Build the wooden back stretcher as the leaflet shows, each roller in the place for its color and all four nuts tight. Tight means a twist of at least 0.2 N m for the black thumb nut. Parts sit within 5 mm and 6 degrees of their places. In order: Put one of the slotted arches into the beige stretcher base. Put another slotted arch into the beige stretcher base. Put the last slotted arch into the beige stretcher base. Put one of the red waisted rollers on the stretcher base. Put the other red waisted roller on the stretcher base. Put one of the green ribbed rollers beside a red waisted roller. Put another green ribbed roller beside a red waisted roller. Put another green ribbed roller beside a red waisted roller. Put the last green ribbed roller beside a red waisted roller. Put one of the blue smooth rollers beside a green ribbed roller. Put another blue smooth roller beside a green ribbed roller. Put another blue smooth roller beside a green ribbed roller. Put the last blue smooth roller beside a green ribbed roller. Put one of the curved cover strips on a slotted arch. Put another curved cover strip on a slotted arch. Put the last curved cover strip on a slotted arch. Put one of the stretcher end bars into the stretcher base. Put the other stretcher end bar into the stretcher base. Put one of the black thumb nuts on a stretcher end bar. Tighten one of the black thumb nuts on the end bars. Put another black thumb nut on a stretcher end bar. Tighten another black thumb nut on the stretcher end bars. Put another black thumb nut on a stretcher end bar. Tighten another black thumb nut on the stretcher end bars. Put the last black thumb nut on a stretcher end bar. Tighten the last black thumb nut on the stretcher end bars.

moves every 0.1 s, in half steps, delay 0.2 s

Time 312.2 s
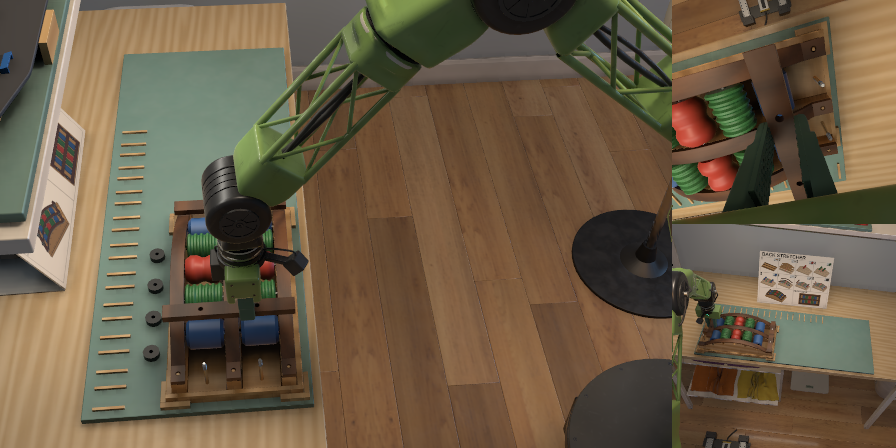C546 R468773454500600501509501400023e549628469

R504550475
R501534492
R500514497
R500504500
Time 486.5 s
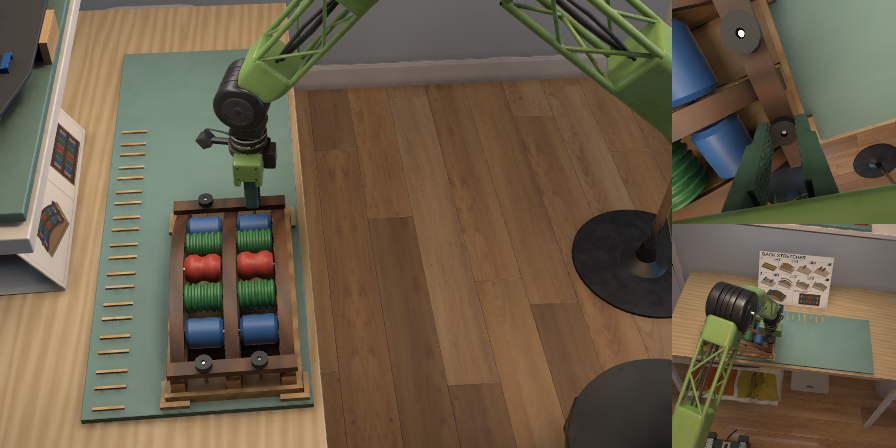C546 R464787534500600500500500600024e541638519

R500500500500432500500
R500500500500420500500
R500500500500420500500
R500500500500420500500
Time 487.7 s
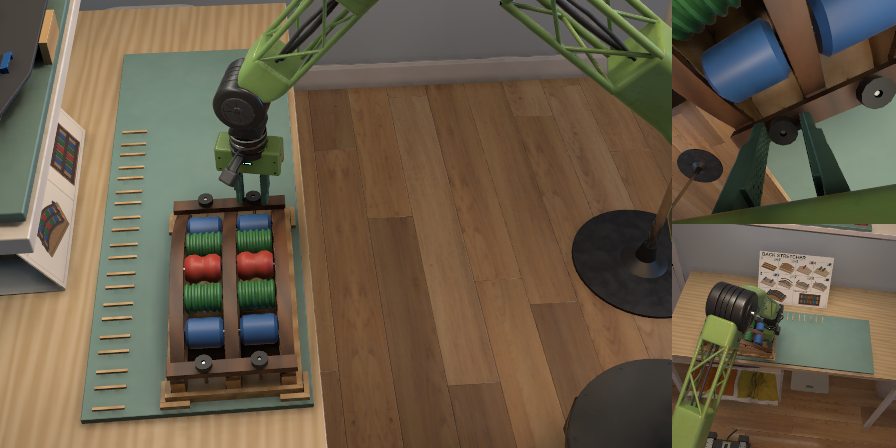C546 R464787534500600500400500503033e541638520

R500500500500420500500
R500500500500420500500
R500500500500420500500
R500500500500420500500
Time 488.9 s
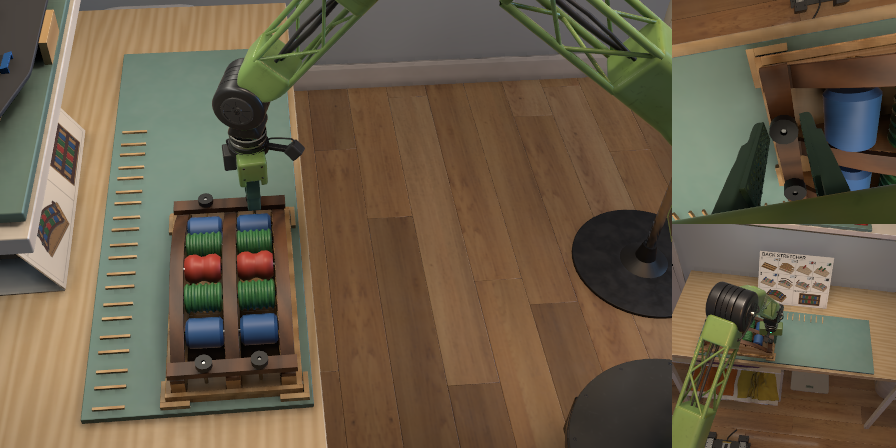C546 R464787534500600500534500406033e541638520

R500500500500420500500
R500500500500420500500
R500500500500420500500
R500500500500420500500
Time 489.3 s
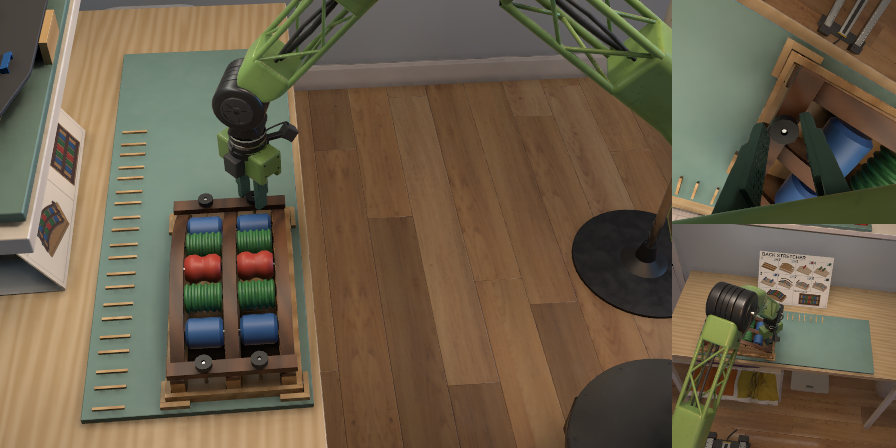C546 R464787534500600500578500437033e541638520

R500500500500426500500
R500500500500454500500
hold
hold
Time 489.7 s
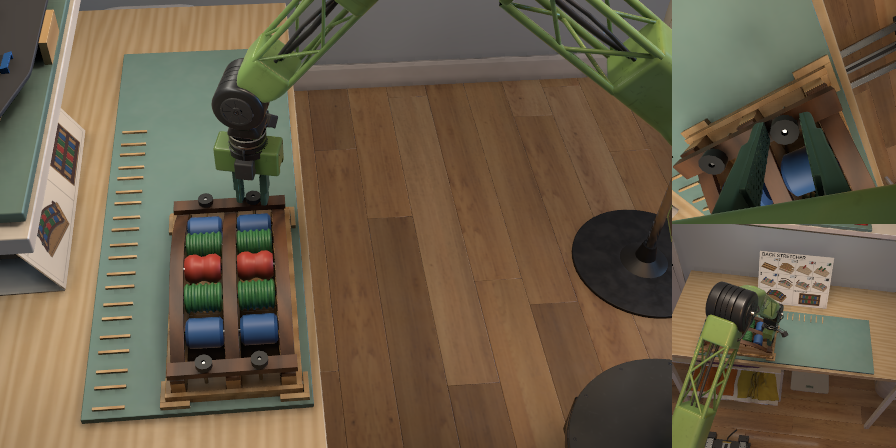C546 R464787534500600500600500493033e541638519

hold
R500500500500504500483
R500500500500512500500
R500500500500536500500
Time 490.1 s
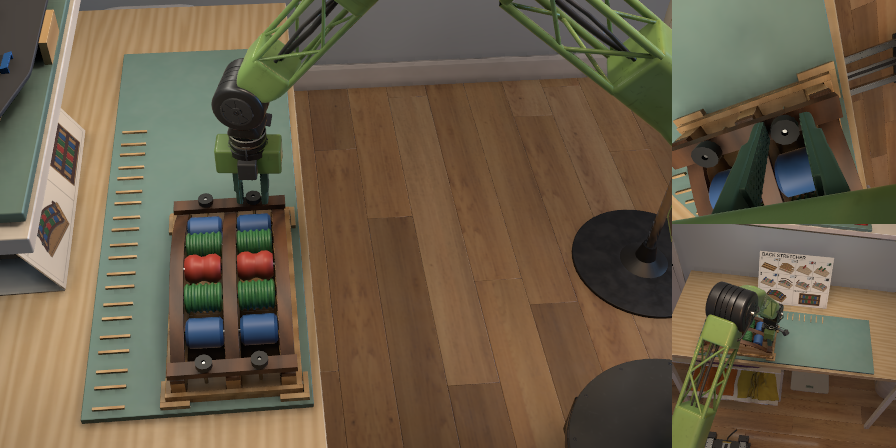C546 R464787534500600500600500499033e541638519

R498500501501562502500
R498500501501574502500
R498500501500578500500
R498500501500578500500
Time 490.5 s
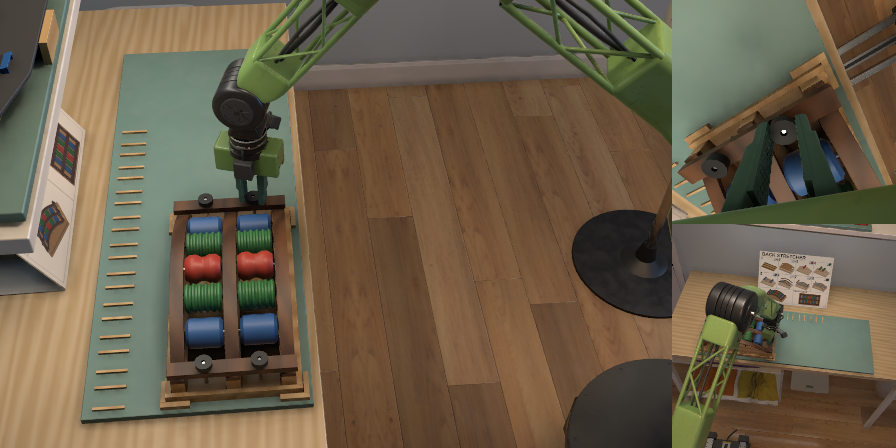C546 R465787534500600500594500466024e541638519

R498500501501576502500
R498500501501576502500
R498500501500576500500
R498500501500576500500
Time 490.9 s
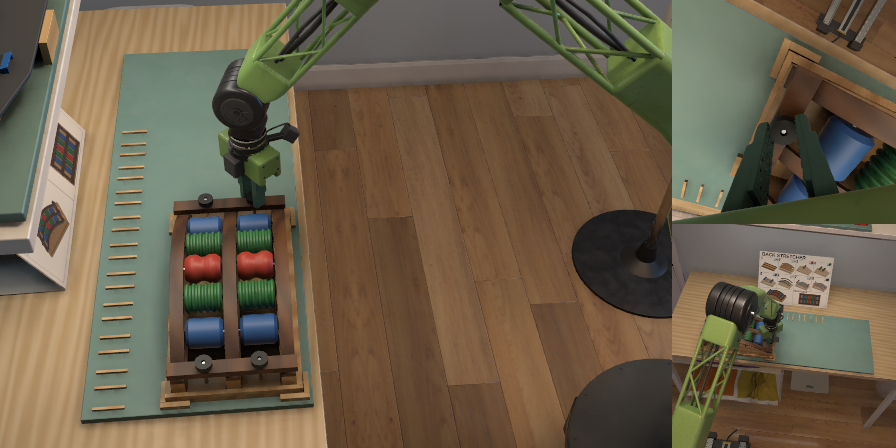C546 R464787534500600500564500424024e541638519

R498500501501576502500
R500500500500576500500
R500500500500574500500
R500500500500574500500
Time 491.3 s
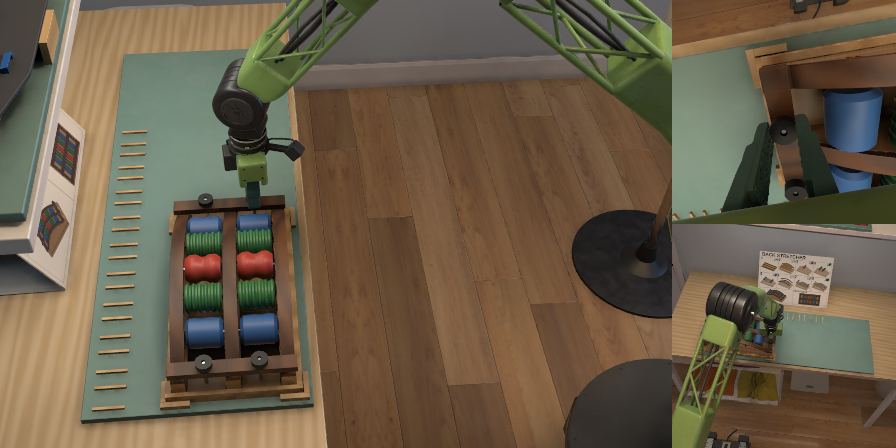C546 R464787534500600500504500400024e541638520

R500500500500576500500
R500498500500576500500
R500498500500576500500
R500500500500578500500
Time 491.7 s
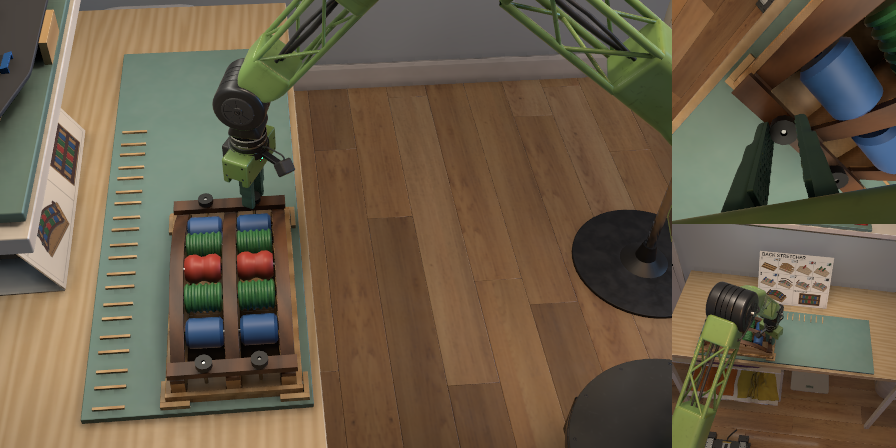C546 R464787534500600500448500414024e541638520

R500500500500578500500
R500500500500578500500
R500500500500580500500
R500500500500580500500
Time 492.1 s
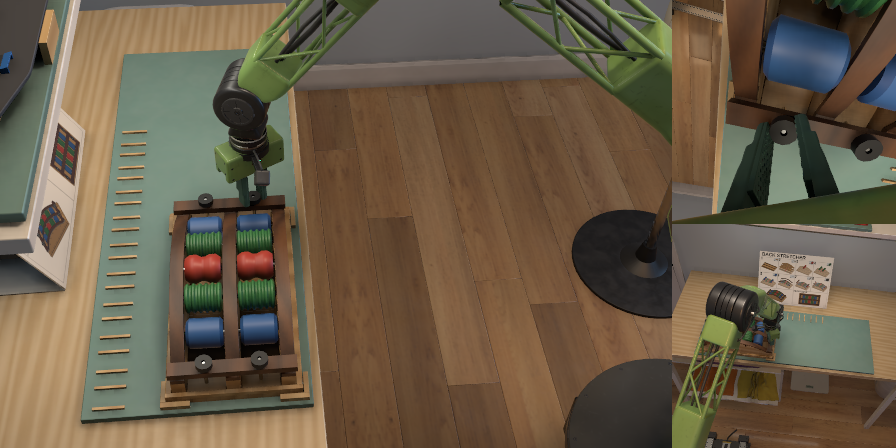C546 R464787534500600500413500450024e541638520

R500500500500576500500
R499500498500558500500
R499500498500538500500
R498500501500528500500
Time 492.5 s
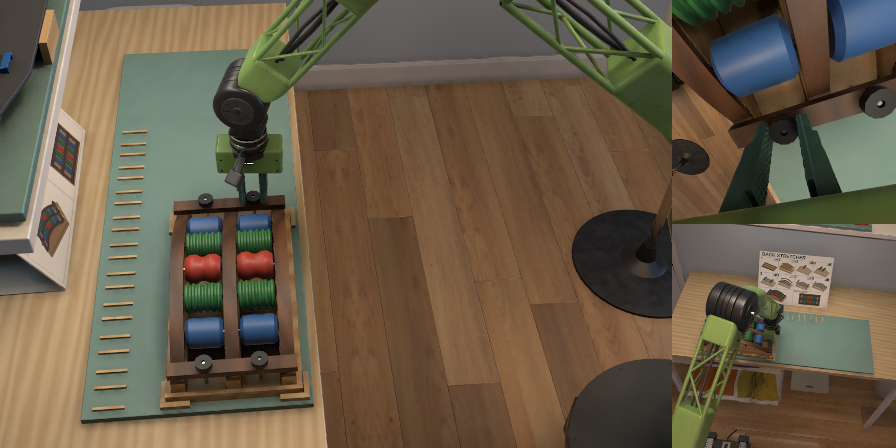C546 R465787534500600500401500511026e541638520

R498500501500526500500
R498500501500524500500
R497498500500522500500
R497498500501516502500
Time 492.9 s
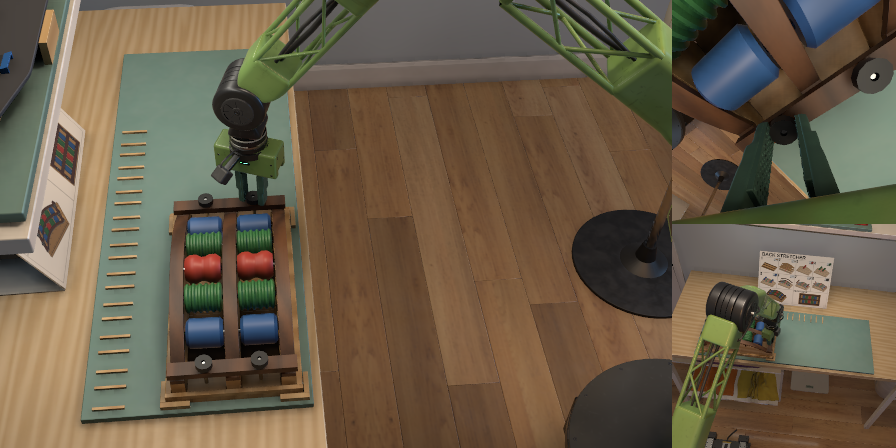C546 R465787534500600500405500533024e541638520

hold
hold
R498498501500538500500
R498498501500572500500
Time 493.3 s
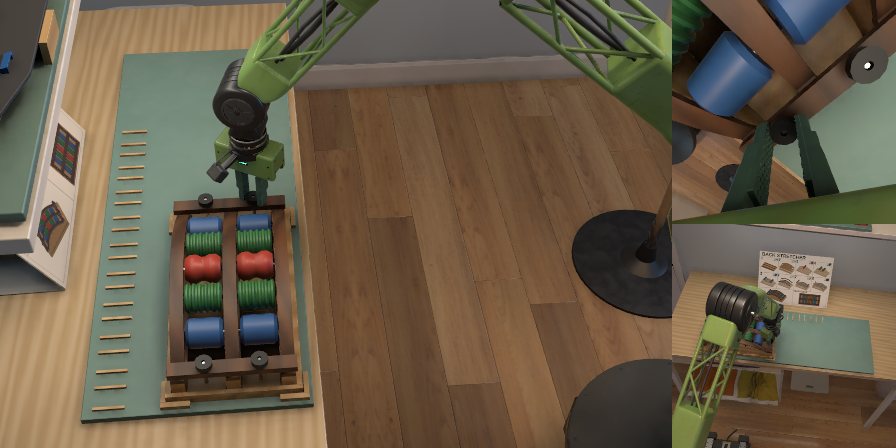C546 R465787534500600500408500539024e541638519

R497500500501564502500
R497500500501532502500
hold
hold
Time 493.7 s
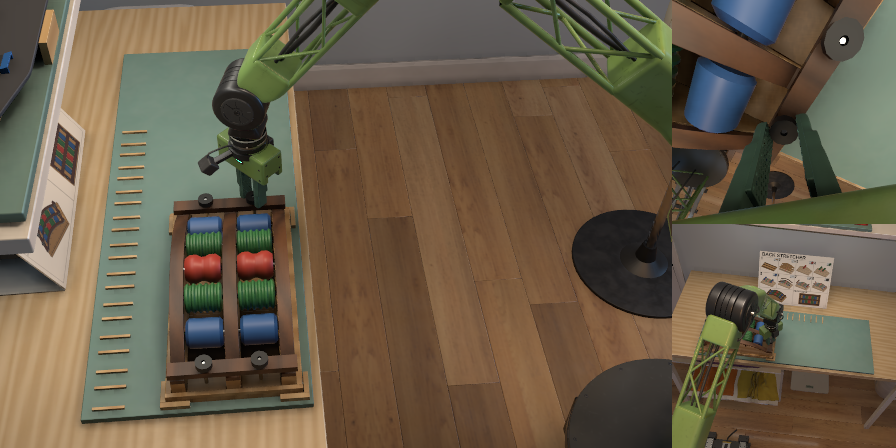C546 R465787534500600500428500569026e541638519

R498500501500502500512
hold
hold
hold
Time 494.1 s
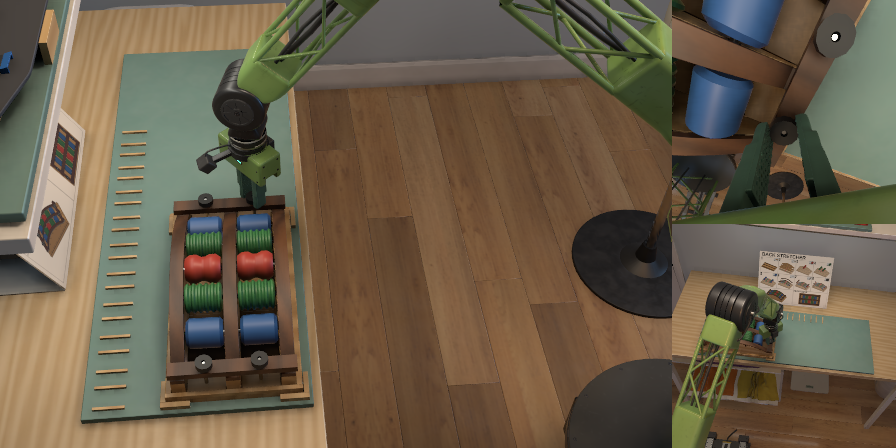C546 R464787534500600500431500572030e541638519

R500496500
R502474499
R502448499
R500426500
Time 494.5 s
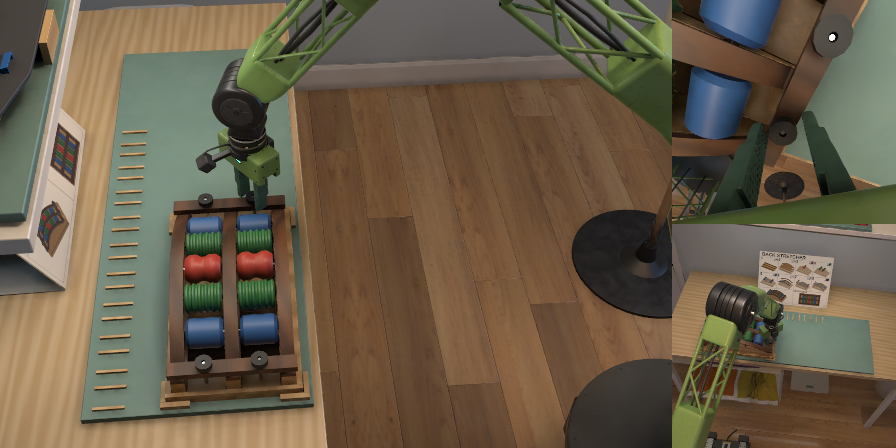C546 R464787534500600500431500572038e541638519

R498416501
R501412502
R500414500
R500428500
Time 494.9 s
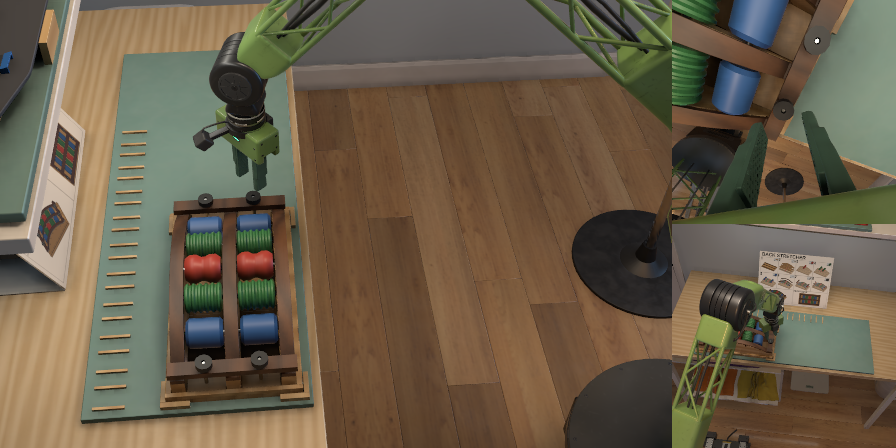C546 R464769534500600500431500572038e550627518

R500444500
R500468500
hold
hold
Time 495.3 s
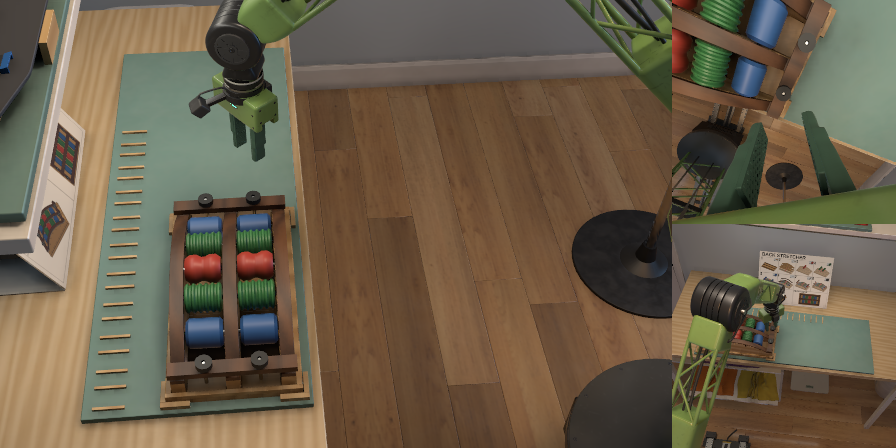C546 R464755534500600500431500572038e554621517

hold
hold
hold
hold
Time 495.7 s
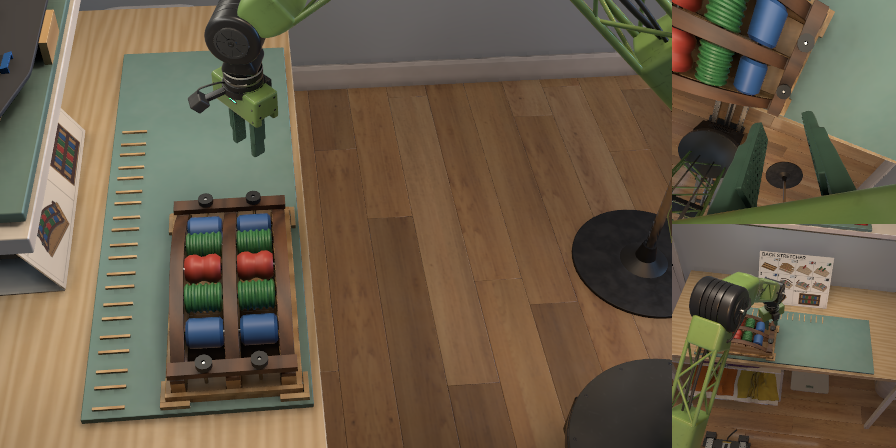C546 R464754534500600500431500572038e555621517

hold
hold
hold
hold
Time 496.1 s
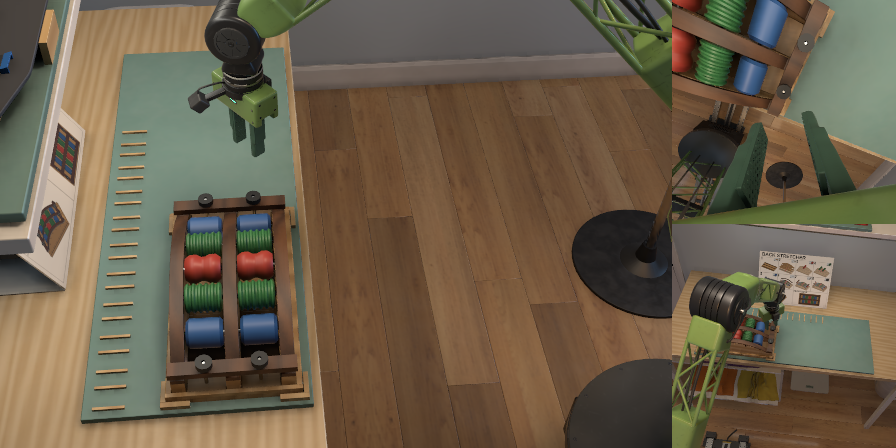C546 R464754534500600500431500572038e555621517

hold
hold
hold
hold
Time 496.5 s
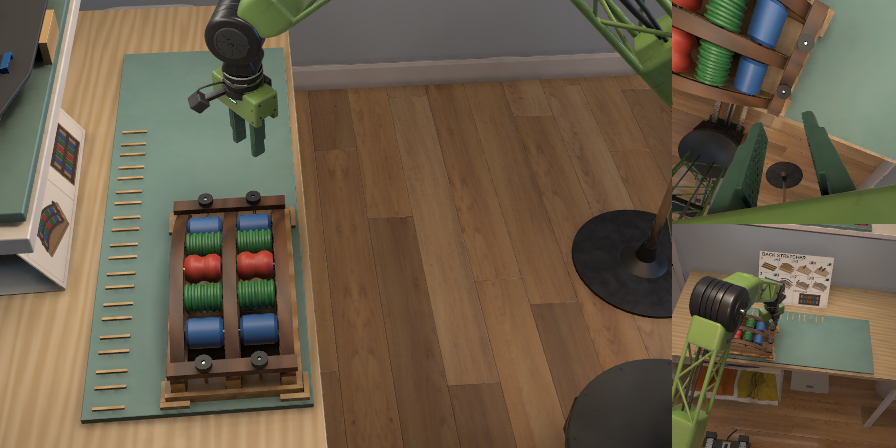C546 R464754534500600500431500572038e555621517

done
